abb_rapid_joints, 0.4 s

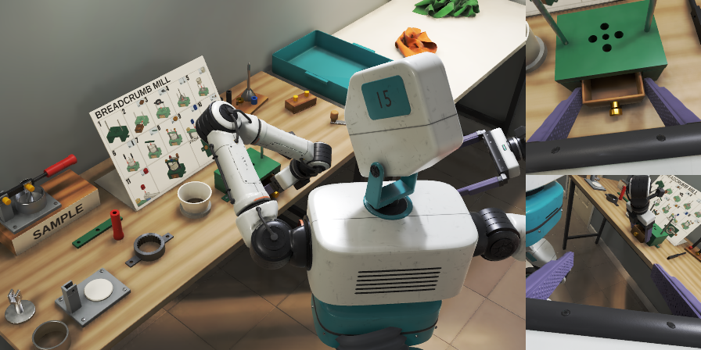R joints -7 77 24 113 -36 81 -78, 344 -242 184, 3 91 -41, 97 7 23, 128. L joints 119 22 -126 117 -105 85 136, 487 205 30, 45 44 -77, 70 -72 0, 100. Torso joints 228. Base. Camera -897 360 1231, 77 -8 -64, -8 -100 2
T_ROB_R: MoveAbsJ [-6.9,77.3,23.8,112.6,-35.8,81.3,-78.0], vmax, fine, tool0;
T_ROB_R: g_MoveTo 128.0;
T_ROB_L: MoveAbsJ [118.6,22.2,-125.5,116.6,-105.0,84.9,135.9], vmax, fine, tool0;
T_ROB_L: g_MoveTo 99.6;
Set_torso [227.9];
Set_base [0.0,0.0,0.0];

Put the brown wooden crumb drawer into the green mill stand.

T_ROB_L: MoveAbsJ [118.4,20.0,-124.0,118.0,-103.7,86.5,139.0], vmax, fine, tool0;
